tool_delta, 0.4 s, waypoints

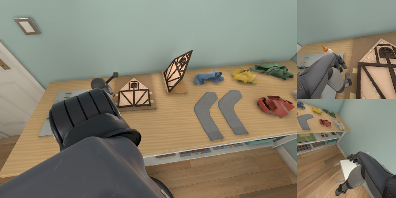R 505 245 -317, 0 100 0, 82 0 58, 96, tips 15 -12 123, 21 106 124, 4 106 125, -13 107 122, -28 104 102. L -244 608 556, 28 95 11, 58 -8 -81, 5, tips 17 -32 107, 18 -62 108, 6 -44 74, -10 -40 66, -21 -39 59. Base. Head 55 50. Camera 653, 0 77 64, 100 0 0

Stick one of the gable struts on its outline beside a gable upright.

R500500500 L440485496495513543500t500500500i500501500m500500500r500500500l500500500 B500500500 E499500
